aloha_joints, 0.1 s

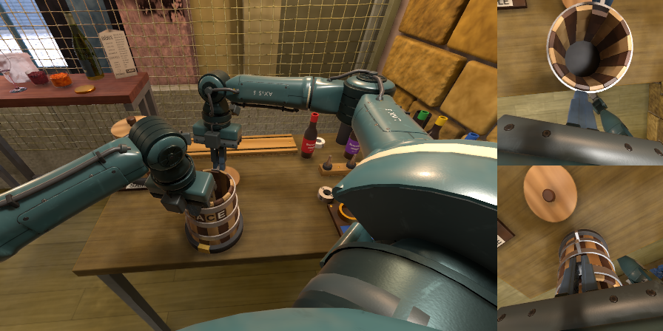R joints 82 58 -84 92 -86 89 90, 471 -304 1031, -8 12 -99, -83 -55 0, 7. L joints 80 -9 -84 83 72 -86 35, 385 -174 1041, 11 -18 -98, -83 -55 0, 0. Torso joints 489. Base. Head -43 41. Camera 89 -56 1425, 55 -51 -66, -68 -73 0
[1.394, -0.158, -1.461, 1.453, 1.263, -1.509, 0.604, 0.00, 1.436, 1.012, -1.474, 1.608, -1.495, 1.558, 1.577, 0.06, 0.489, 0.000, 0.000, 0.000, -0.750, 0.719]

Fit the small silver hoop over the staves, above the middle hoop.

[1.387, -0.163, -1.468, 1.439, 1.262, -1.507, 0.597, 0.00, 1.421, 1.011, -1.476, 1.594, -1.490, 1.543, 1.565, 0.00, 0.488, 0.000, 0.000, 0.000, -0.748, 0.720]
